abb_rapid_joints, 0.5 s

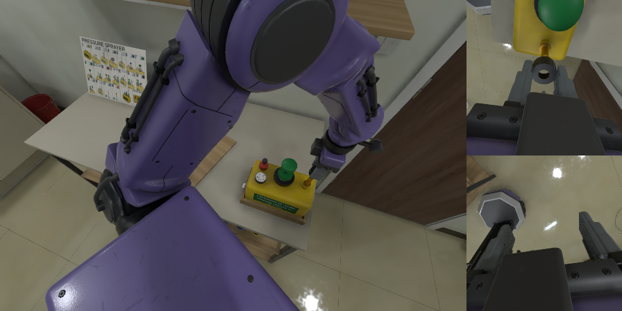R joints 153 6 -54 79 48 -95 -26, 416 -569 465, 0 0 -100, 0 -100 0, 94. L joints 152 -15 16 106 21 -51 147, 468 94 261, 0 0 -100, 88 48 0, 33. Torso joints 824. Base. Head 48 56. Camera 97 53 748, 37 42 -83, 74 -67 0
T_ROB_R: MoveAbsJ [152.6,5.9,-53.7,79.4,47.6,-95.5,-26.3], vmax, fine, tool0;
T_ROB_R: g_MoveTo 94.0;
T_ROB_L: MoveAbsJ [152.0,-15.1,15.5,105.6,21.1,-50.8,147.3], vmax, fine, tool0;
T_ROB_L: g_MoveTo 33.3;
Set_torso [824.4];
Set_base [0.0,0.0,0.0];
Set_head [48.1,56.0];

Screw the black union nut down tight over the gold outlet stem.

T_ROB_R: MoveAbsJ [152.7,5.9,-53.8,79.3,47.6,-95.7,-26.2], vmax, fine, tool0;
T_ROB_L: MoveAbsJ [145.5,-14.7,15.7,105.1,15.6,-43.9,148.0], vmax, fine, tool0;
T_ROB_L: g_MoveTo 27.8;
Set_torso [823.4];
